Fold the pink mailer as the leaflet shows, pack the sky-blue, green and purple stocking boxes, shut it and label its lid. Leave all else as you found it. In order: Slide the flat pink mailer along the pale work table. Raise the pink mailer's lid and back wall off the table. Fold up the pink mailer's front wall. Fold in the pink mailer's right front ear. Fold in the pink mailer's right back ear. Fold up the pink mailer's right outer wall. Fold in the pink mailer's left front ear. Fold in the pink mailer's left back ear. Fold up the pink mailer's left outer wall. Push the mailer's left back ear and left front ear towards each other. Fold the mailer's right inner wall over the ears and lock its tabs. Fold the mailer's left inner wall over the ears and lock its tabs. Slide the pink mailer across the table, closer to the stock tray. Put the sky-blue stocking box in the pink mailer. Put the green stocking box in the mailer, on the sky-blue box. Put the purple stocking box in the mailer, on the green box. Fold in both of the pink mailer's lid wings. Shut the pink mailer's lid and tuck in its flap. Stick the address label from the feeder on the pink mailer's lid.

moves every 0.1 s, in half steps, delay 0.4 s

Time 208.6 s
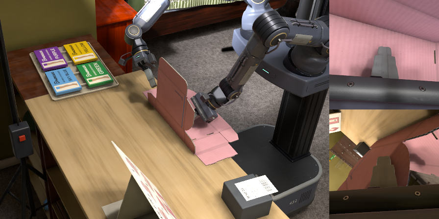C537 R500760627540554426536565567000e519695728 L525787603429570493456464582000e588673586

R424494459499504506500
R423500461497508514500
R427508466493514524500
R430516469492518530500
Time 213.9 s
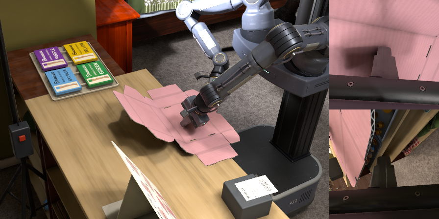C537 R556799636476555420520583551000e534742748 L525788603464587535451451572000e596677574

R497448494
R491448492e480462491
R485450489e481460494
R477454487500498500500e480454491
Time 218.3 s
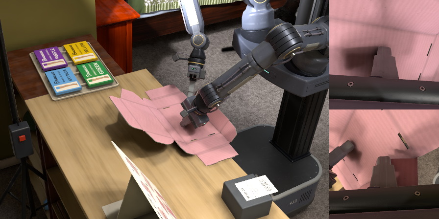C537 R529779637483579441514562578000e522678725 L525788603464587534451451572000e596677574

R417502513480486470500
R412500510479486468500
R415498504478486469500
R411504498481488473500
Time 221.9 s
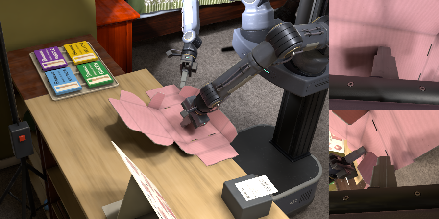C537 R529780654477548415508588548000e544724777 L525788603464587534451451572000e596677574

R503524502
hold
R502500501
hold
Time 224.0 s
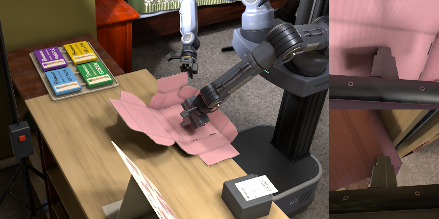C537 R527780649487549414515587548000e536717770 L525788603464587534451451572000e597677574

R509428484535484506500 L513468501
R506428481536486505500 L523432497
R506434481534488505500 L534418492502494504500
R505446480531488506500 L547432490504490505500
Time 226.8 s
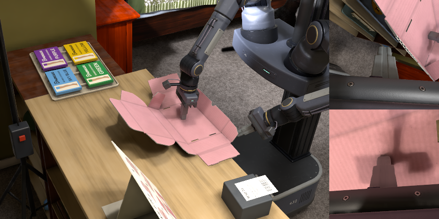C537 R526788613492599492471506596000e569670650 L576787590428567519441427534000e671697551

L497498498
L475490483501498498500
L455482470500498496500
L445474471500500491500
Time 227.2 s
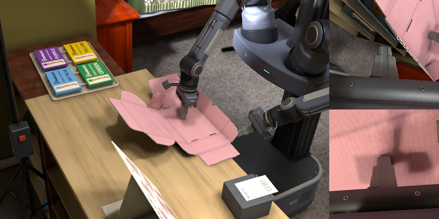C537 R526788613493599492471505596000e569670650 L576787590428567519441427534000e671697551

L445468483501500489500
L444466498501500487500
L443468516501502487500
L449476533501502487500
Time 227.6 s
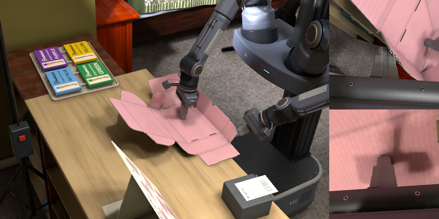C537 R526788613493599492471505596000e569670650 L569784585430569519439429533000e661690550

L456484549501502487500
L469496558501502487500
L479506566501502487500
L495518569502502488500
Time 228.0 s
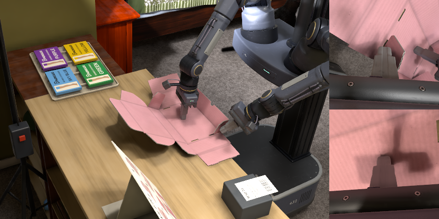C537 R526788613493599492471505596000e569670650 L557778587437575521432434533000e640675554

L510522556501502489500
L508504507501500498500
L498480451500498509500
L510478418497498517500
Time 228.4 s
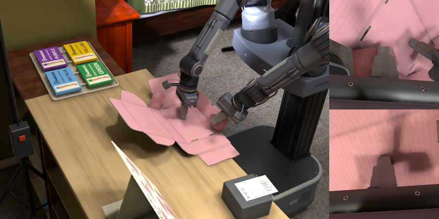C537 R526788613493599492471505596000e569670650 L552779600445580522427441534000e623669561

L524490417499498518500
L513500420511502513500
L490504421524508507500
L466506426531512502500
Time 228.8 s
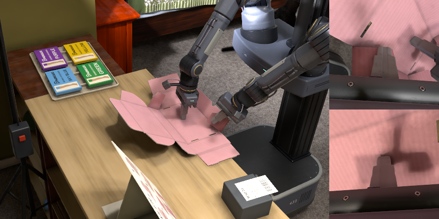C537 R526788613493599492471505596000e569670650 L554778594442578521429438534000e630670557

L456504424535512499500
L452500427538514498500
L451500428535514499500
L448504434531512499500
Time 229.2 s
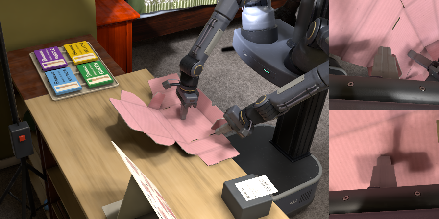C537 R526788613493599492471505596000e569670650 L551779575439570537435429525000e644682551

L446508442526508499500
L440512452519506499500
L433518464
L428522477
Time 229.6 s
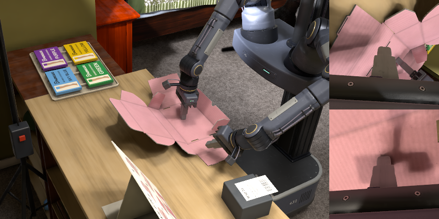C537 R526788613493599492471505596000e569670650 L543780561443560557436425515000e634697550

L440518505
L457512535
L488498549494498499500
L521484551490498494500
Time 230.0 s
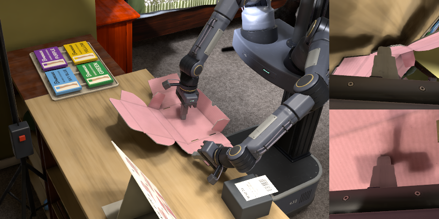C537 R526788613493599492471505596000e569670650 L529783553446555564435424510000e617714557

L536472557486498492500e553412468
L533464560483498490500e541410480
L517464567483498490500e515412497
L499472575481498489500e489420512
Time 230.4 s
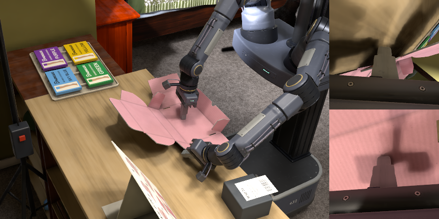C537 R526788613493599493471505596000e569670650 L526783561446558561434426512000e617709556

L483484571481498489500e466434524
L468496565483500490500
L459516555484498491500
L454532545484498491500
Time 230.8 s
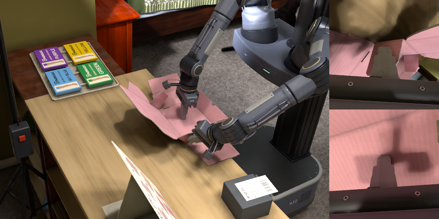C537 R526788613493599492471505596000e569670650 L529777576450570551428434521000e621690555

L477520519493500496500
L516484488502502504500
L545466457513502510500
L547472442517502510500
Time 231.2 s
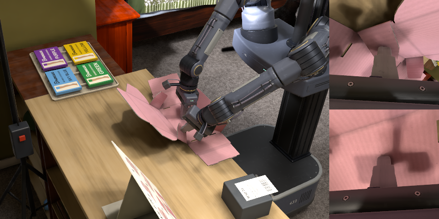C537 R526788613493599492471505596000e569670650 L522780585454578543424441526000e609684563

L549492445515500513500
L554506462511496518500
L569512484503492523500
L579510510494490527500
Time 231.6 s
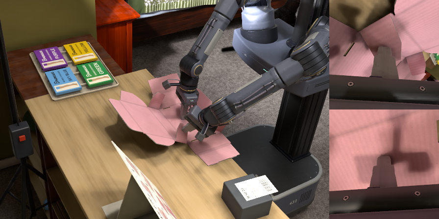C537 R526788613493599492471505596000e569670650 L527776579451573548427436523000e618685557

L588506527489486528500
L591504531489484528500
L595504531489484528500
L595502531489486528500
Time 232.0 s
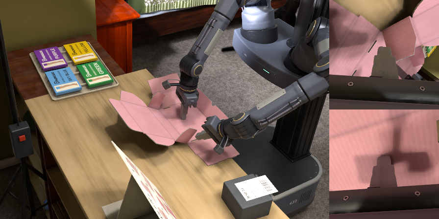C537 R526788613493599492471505596000e569670650 L541778575438563547437424518000e638692550

L587512529487488527500
L581528528488488525500
L560552520493490517500
L533578512498494508500
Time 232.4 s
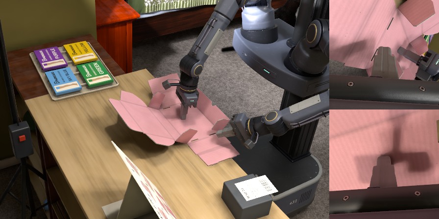C537 R526788613493599492471505596000e569670650 L563779582420551533453414520000e670704550

L495578497
L460554486
L450514479502504497500
L459482479506506494500
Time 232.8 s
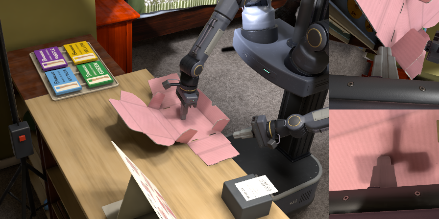C537 R526788613492599492471505596000e569670650 L573791585413543525462410521000e691725562

L477472484506504494500
hold
hold
R504514505
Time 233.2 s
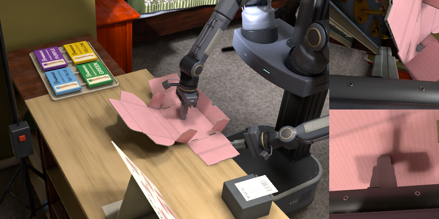C537 R526788613493599492471505596000e569670650 L565794581415544528461410521000e682728558

hold
L496484502502502497500
L494462503507506492500
L490446510510510490500
L486442520514512487500
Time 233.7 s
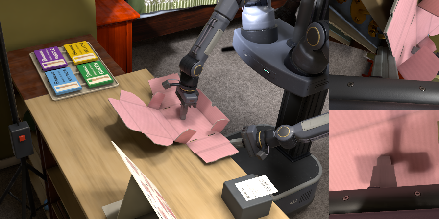C537 R525788613492599492471505596000e569670650 L564792580416545529459411519000e680725557

L482444531513510489500
L479450545510506494500
L491476525
L511510488501500503511
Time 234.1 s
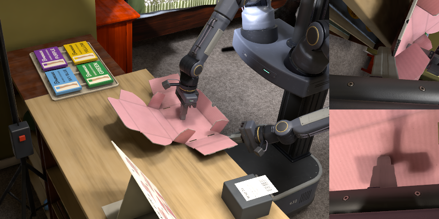C537 R525788612492599492471506596000e569670650 L562784581421549536454413516000e673711552

L540520479498498503500
L565506498498496503521
L561480514506496497500
L535462511519498488531
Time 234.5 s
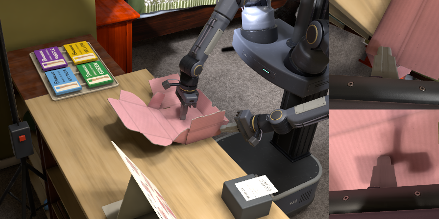C537 R525788613492599492471506596000e569670650 L561779585423549540452413514000e670706550

L513452505527498481500
L505450503529498477512e472422496
L505448503530498476500
L505446503532498477510
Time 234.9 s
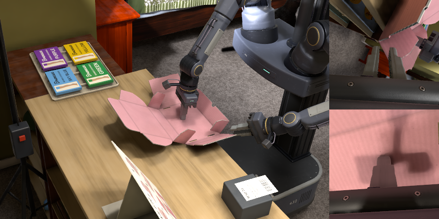C537 R525788613492599492471506596000e569670650 L571777585423549541449414508029e679702553

L506446501531498478500
L505448503528498479510
L501452503529498477500
L496458502531498478509
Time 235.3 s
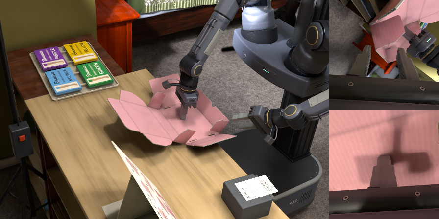C537 R525788613492599492471506596000e569670650 L573765585432551552434426487051e673685553

L478472502531500478500
L459490500531498478510
L444504501529498477500
L438510499529498477510
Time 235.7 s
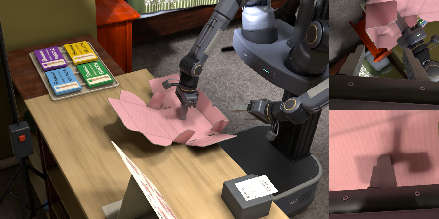C537 R525788613492599492471506596000e569670650 L573756585438550561425439473070e667674554

L438512499528498479500
L438512499531498478509
L436512498531498478500
L436512498528498479510
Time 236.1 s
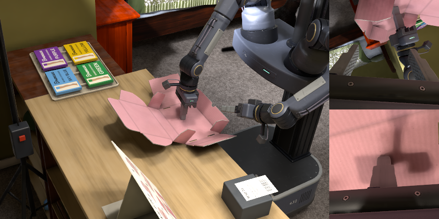C537 R525788613492599492471506596000e569670650 L562756585445545571417460461090e653677552

L436510498528496479500e434556504
L436510498529496477500
L435510497529496477500
L435510497528498479500
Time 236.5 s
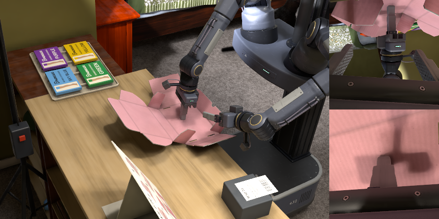C537 R525788613492599492471506596000e569670650 L549759584451536579413483454109e637687551

L452508500523498483500
L478504502
hold
hold
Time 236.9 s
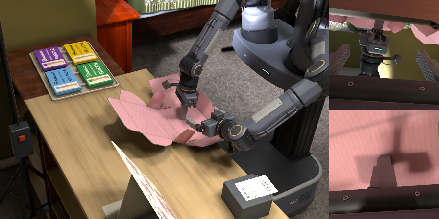C537 R525788613492599492471506596000e569670650 L535761583455527585413508451109e622699554

L499500502
L497510501499502502500
L496524500499504502500
L493530501499506502500
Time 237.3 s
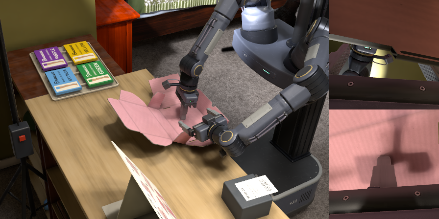C537 R525788613492599492471506596000e569670650 L533762583455524586414513451109e619702555

L495528502497506501500
L502516504496504502500
L512504507497502505500
L518496508
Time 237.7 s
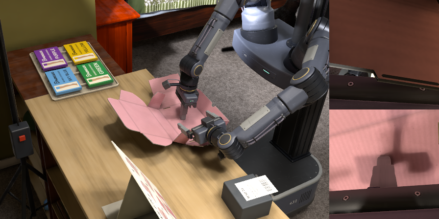C537 R525788613492599492471506596000e569670650 L532766582457524587412512453109e616707557

L519496511498500503500
L518496513498500503500
L518498513498502503500
L518498513
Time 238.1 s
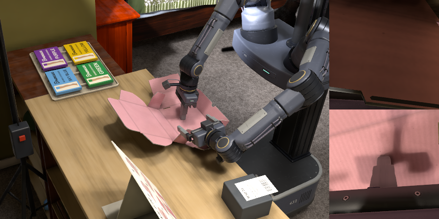C537 R525788613492599492471506596000e569670650 L533768583458524587411509455109e617708556

L518500513
L520500514
L520500514
L521504512498500503500
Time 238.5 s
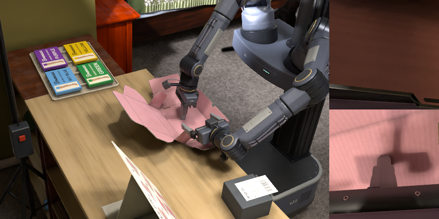C537 R525788613492599492471506596000e569670650 L537768585458524588411507455109e620705555

L517508510495502509500
L508508507495502509500
L496506502497502505490
L495506502499502502500
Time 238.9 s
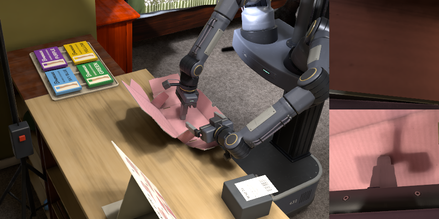C537 R525788613492599492471506596000e569670650 L541768588458524587411505455109e624703553

L495506504500502500475
L497508505
L497508505500500500478
L496510502498500503500
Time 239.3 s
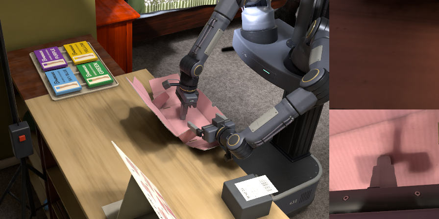C537 R525788613492599492471506596000e569670650 L541769588458524587410500457105e624705553

L496510502497502505480
L496514502497502505500
R505508507502500501500 L497512505497502505480
R509470508497500510500
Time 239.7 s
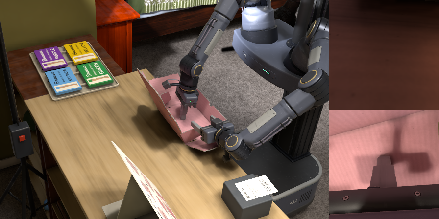C537 R525788613492599492471506596000e569670650 L541771589458524588410498457069e623706554

R513428510493500517510 L501502503499500502500
R511394509487500523506
R508390514487500523508 L501502503
R500402532483502518500
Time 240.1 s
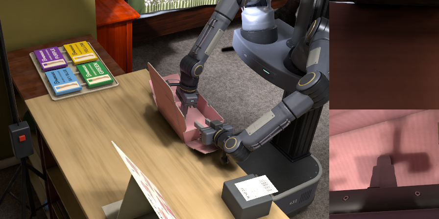C537 R526787613490599491471505596000e571668650 L540773589458524588409494458034e623708554

R491418552478506515500
R478444575473508508505
R473464588469508501509
R469476591469508498500
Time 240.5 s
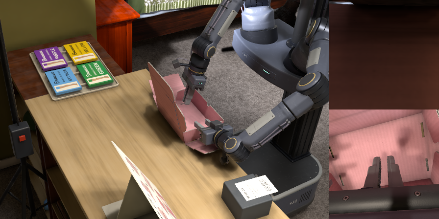C537 R527765616475595481470511595006e581649659 L540773589458524588409494458035e623708554

R470476589469508498500
R470476584471506498500
R472478581473506499500e430510656
R475480576475508500500e450518644
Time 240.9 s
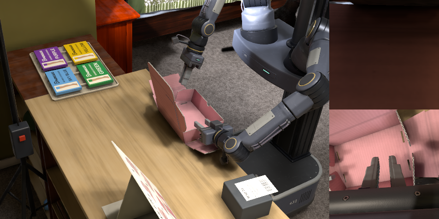C537 R522756633471588464475530592015e564636684 L540773589458524588409494458035e623708554

R476486571474508497500e459530640
R474490570474508497495e469540639
R474504566471508495500e470558637
R474520559469510494492e468580634
